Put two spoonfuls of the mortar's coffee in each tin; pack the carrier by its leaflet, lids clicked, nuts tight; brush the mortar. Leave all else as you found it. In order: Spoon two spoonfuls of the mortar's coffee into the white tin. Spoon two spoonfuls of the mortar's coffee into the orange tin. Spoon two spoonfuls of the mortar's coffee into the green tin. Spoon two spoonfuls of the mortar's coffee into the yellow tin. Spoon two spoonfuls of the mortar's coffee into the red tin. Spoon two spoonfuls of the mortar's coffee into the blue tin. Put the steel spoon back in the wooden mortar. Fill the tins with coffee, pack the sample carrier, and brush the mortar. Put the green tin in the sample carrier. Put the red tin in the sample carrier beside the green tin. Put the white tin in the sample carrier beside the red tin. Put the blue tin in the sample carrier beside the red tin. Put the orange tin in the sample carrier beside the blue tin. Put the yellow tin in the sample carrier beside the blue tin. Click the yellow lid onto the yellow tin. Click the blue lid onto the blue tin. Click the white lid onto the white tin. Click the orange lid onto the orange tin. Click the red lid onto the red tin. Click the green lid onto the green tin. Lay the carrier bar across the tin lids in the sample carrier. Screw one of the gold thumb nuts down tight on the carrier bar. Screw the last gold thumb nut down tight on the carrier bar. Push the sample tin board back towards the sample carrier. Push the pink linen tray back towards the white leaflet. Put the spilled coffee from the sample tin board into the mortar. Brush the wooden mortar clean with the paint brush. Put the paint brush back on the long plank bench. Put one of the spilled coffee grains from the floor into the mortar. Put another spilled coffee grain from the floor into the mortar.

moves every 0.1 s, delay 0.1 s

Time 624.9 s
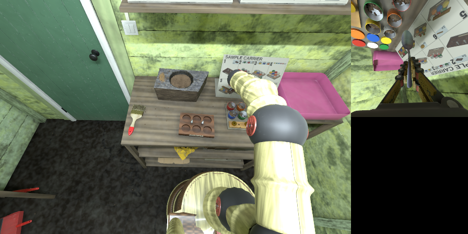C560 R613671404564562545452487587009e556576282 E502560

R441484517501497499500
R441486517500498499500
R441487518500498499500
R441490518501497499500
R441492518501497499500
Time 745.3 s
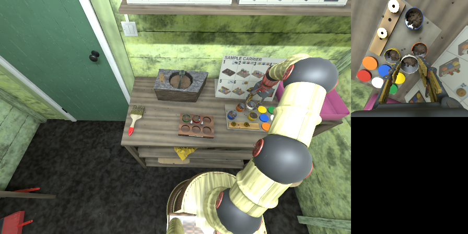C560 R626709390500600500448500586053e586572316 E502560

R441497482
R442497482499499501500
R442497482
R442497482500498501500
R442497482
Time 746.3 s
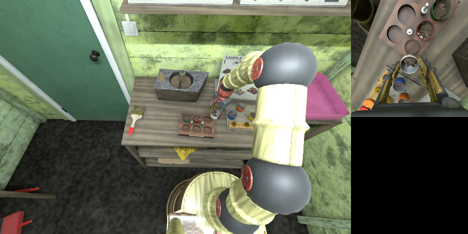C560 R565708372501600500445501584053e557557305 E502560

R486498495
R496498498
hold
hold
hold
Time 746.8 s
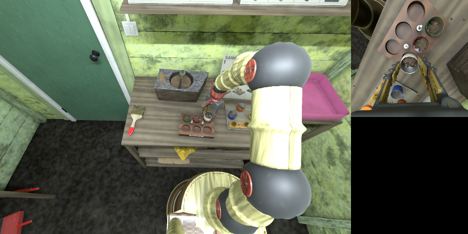C560 R559708370499600500444500583053e555556304 E502560

hold
R502499499
hold
hold
R501498499
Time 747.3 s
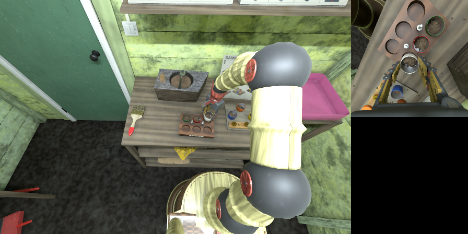C560 R559708370500600500444500583053e555557304 E502560

hold
R501499499
R501504498
R501510498499500501500
R501513498
R501514499
R501513499
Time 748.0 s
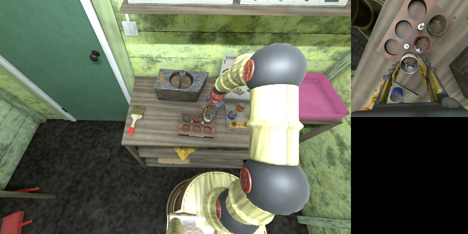C560 R559713370499600499444500583053e556560308 E502560

R501512499
R500510499
R500508499
R501504499
hold
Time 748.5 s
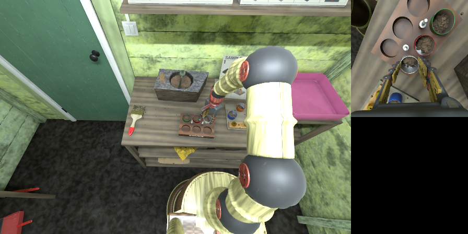C560 R559719370499600499444500583053e556563311 E502560

hold
R501499498500500500510
hold
hold
R500499499
hold
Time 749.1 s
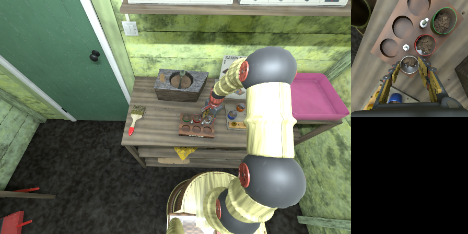C560 R560719370499600499444500583057e556563311 E502560

hold
R501497499
R501491499
R502484499
R509479501
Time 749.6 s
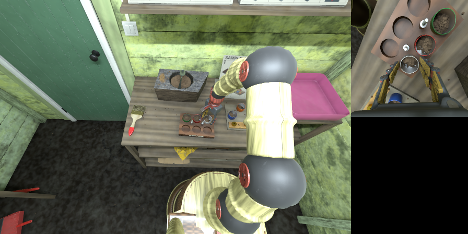C560 R559718370499600499444500583064e556563310 E502560

R519478503500499500500
R536485507500497500500
R552493511500496500500
R558497512500496500500
R558497512500497499500
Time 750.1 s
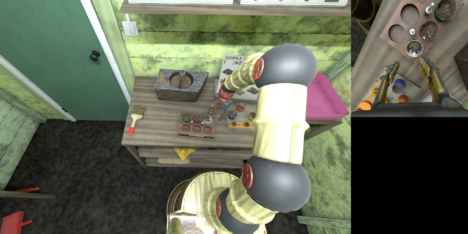C560 R577710374498600499441500581064e567561308 E502560

R554497511501497498500
R548497508501497498500
R535497506500497499500
R521497504500498499500
R509499501
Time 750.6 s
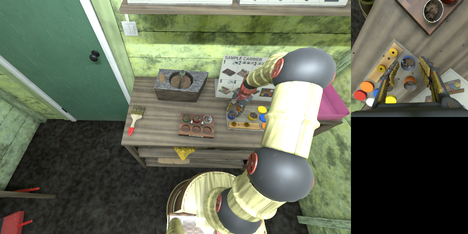C560 R601709379499600499436500577064e577564310 E502560

hold
hold
hold
hold
hold
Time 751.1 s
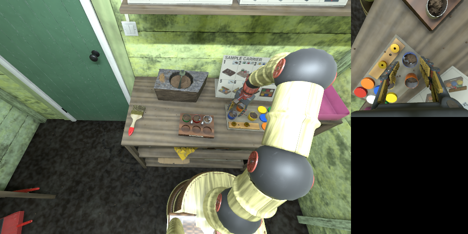C560 R603710379500600500436500577064e577564310 E502560

R498498499
hold
hold
hold
R500505500
R500512501
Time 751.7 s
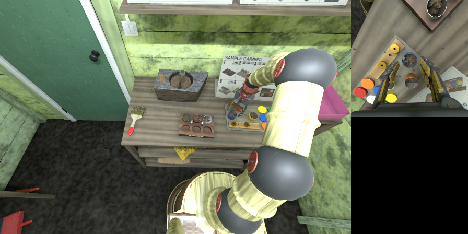C560 R603710379500600500436500577064e577565311 E502560

R500517500
R501517500
R501515500
R500511499
R499505498
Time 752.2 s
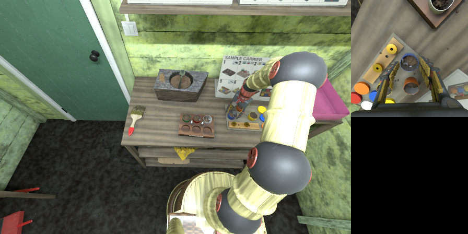C560 R603718379500600499436500577064e578570315 E502560

hold
hold
hold
R499499500501500500476
hold
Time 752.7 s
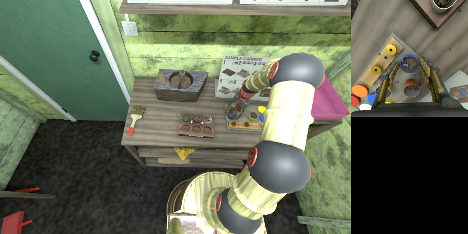C560 R603720379500600500436500577064e579571315 E502560

R500498499
hold
hold
hold
hold
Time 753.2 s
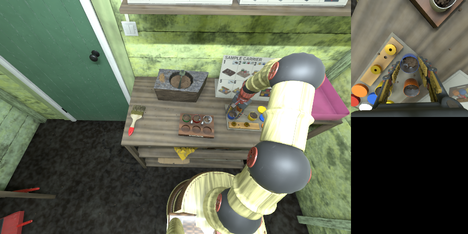C560 R603720379500600500436500577054e579571315 E502560

hold
R499497499
R499490499
R498481498500499500500
R493473494500498500500
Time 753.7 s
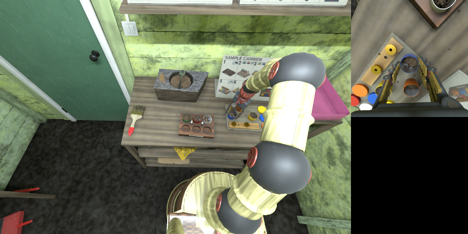C560 R603718379500600500436499577053e578568313 E502560

R485471487500495500500
R469478476500490500500
R454487466499485500500
R448491461499483500500
R448490460499483500500
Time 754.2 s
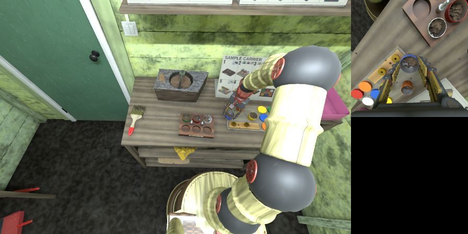C560 R587707368501600501423500564053e567556301 E502560

R448491460499483501500
R448492461499483501500
R448494467499483501500
R449497475499483501500
R450504493499483501500
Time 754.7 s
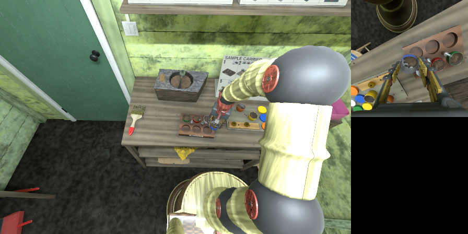C560 R559704350501600501407501536053e553548288 E502560

R453510509499484502500
R465511514499488502500
R478507511500493502500
R490502504501497501500
R498499500501499501500
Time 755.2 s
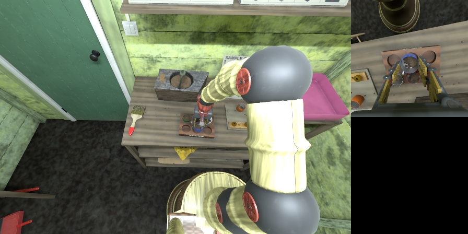C560 R541708352501600499401501515053e547551293 E502560

hold
hold
hold
hold
R502499500
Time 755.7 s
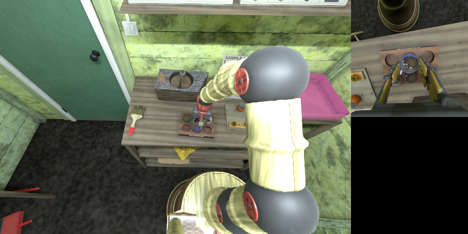C560 R540708353500600500401500514053e546552294 E502560

hold
hold
hold
R501504500
R501509501499500500500
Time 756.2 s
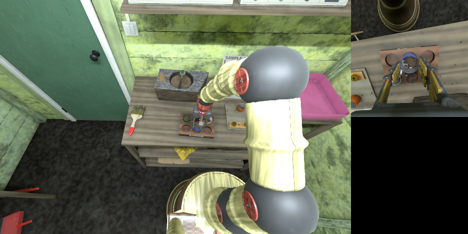C560 R540708353500600500401500514053e546552295 E502560

R501513500
R501513499499500501500
R501512499
R501510499
R501510499
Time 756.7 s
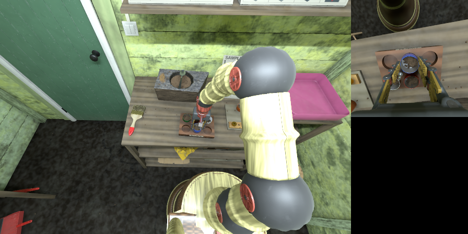C560 R540716353499600498401500514053e546557301 E502560

R501508499
R501504499
hold
hold
hold
hold
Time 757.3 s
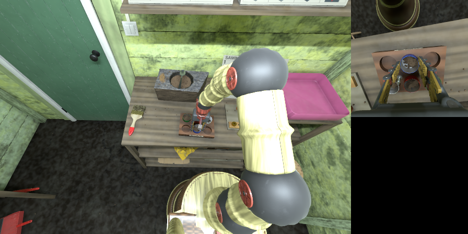C560 R540719354499600498401499514053e546559303 E502560

hold
R501499498
hold
hold
hold
R501498499500500500510
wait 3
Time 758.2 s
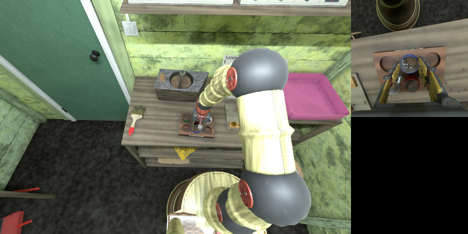C560 R541719353499600498401499514053e546559303 E502560

hold
hold
R500494499
R500487499
R501478499
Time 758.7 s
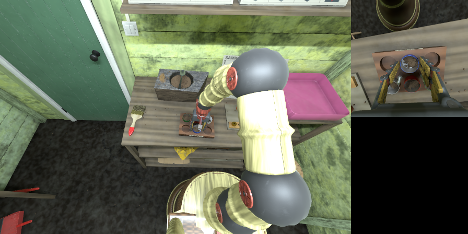C560 R540718353499600498401500514063e546557301 E502560

R501469498
R509465504
R524467512500499500500
R540478520
R550493525500498500500
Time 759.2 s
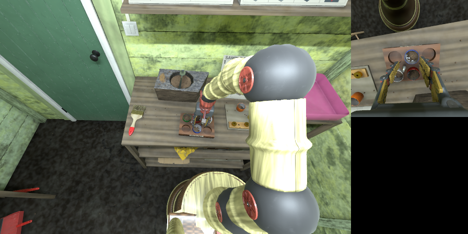C560 R547702357499600499401499513063e552550294 E502560

R555503528
R556505529500498499500
R555505528
R555505527501498499500
R556505527501498499500
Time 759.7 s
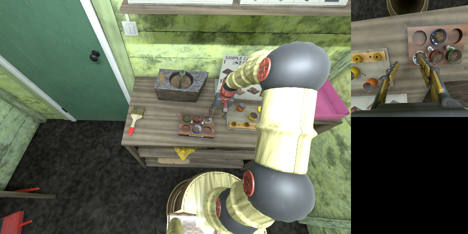C560 R576704372498600498401499510063e565557305 E502560

R556505528501498498500
R556505529501498498500
R556505528501498499500
R554505527502498499500
R551505526502498499500
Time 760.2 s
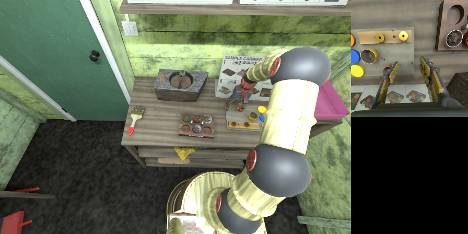C560 R606707387499600499400499506063e580568315 E502560

R541504521
R527502513501499498500
R514500507501499498500
R504499502
hold
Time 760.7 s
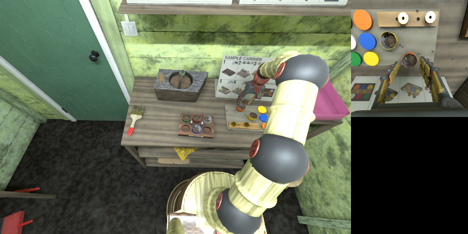C560 R622709395499600500400499504063e586575319 E502560

hold
hold
hold
R498498499
hold
hold
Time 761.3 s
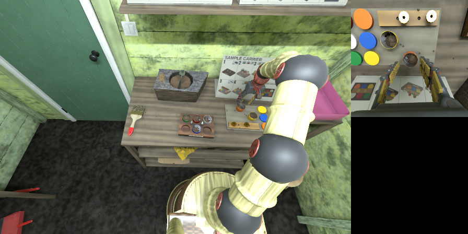C560 R622709395500600500400500504063e586575319 E502560

hold
R498505499
R498512500
R498517500
R498517500
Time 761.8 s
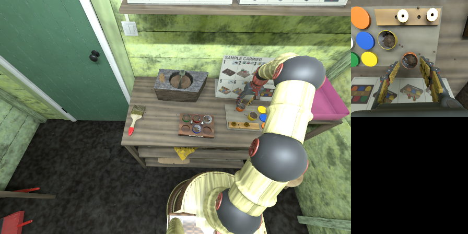C560 R622714396500600500400500504063e587578321 E502560

R498515498
R499511499
R500504499
R499500499
hold
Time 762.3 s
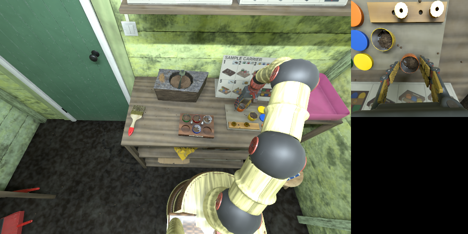C560 R621720395500600500400500504063e588581323 E502560

hold
R499498499500500500476
hold
hold
hold
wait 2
